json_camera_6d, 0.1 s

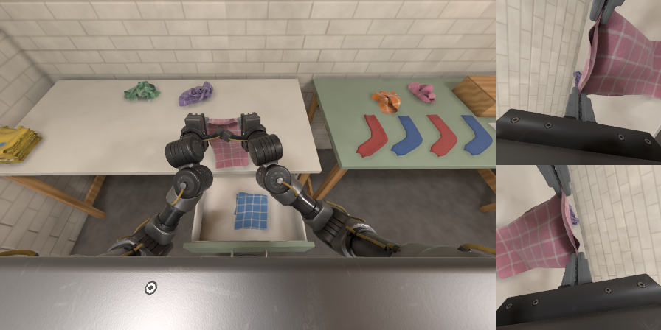R -24 -153 647, -33 -54 77, 0 -82 -58, 2. L -149 -153 646, 6 -58 81, 0 82 58, 2. Base. Head 0 57. Camera 1528, 0 -54 -84
{"right": {"position": [-0.024, -0.153, 0.647], "rotation": [-0.943, 0.191, -0.272, 0.001, -0.817, -0.577], "gripper": 0.002}, "left": {"position": [-0.149, -0.153, 0.646], "rotation": [0.998, 0.033, -0.055, 0.004, 0.817, 0.577], "gripper": 0.002}, "base": [0.000, 0.000, 0.000], "head": [0.002, 0.999]}

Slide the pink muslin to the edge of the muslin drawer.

{"right": {"position": [-0.023, -0.158, 0.664], "rotation": [-0.947, 0.184, -0.264, -0.003, -0.827, -0.563], "gripper": 0.000}, "left": {"position": [-0.150, -0.159, 0.663], "rotation": [0.998, 0.037, -0.048, -0.004, 0.827, 0.562], "gripper": 0.001}, "base": [0.000, 0.000, 0.000], "head": [0.002, 0.999]}
